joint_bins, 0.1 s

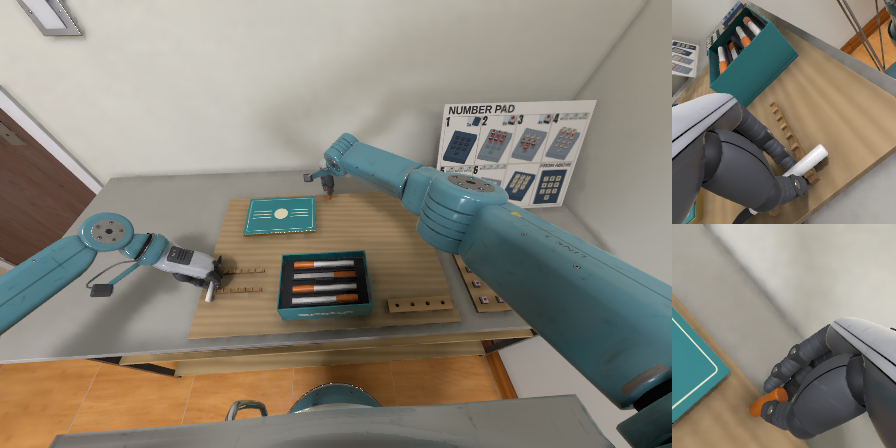R joints 79 -5 -82 30 51 -46 36, 686 -16 850, 0 0 -100, 98 17 0, 6, tips 15 35 124, 24 56 125, 6 56 125. L joints 31 59 -37 101 94 -71 -69, 397 276 828, 0 0 -100, 0 100 0, 0, tips 15 -36 124, 16 -57 126, 6 -44 66. Torso joints 302. Base. Camera 146 -5 1351, 62 -4 -78, -6 -100 0

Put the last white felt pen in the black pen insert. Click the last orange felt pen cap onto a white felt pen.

128 128 128 128 128 128 128 0 128 128 128 128 128 128 128 128 128 129 129 129 130 129 127 130 0 128 128 128 128 128 128 128 128 127 128 128 128 128
